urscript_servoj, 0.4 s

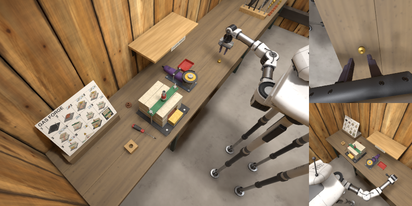R joints 79 93 -88 69 -87 93 -100, 688 -444 132, 0 0 -100, 100 0 0, 35. Torso joints 655. Base. Camera 346 868 1252, 35 -40 -85, -77 -64 -1
servoj([1.3831, 1.6268, -1.5398, 1.2033, -1.5263, 1.6253, -1.7520])
rq_move(175)
set_torso([0.655])
set_base([0.000, 0.000, 0.0000])

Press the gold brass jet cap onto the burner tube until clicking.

servoj([1.3746, 1.6041, -1.5593, 1.1455, -1.5473, 1.5984, -1.8027])
set_base([0.000, 0.000, 0.0001])
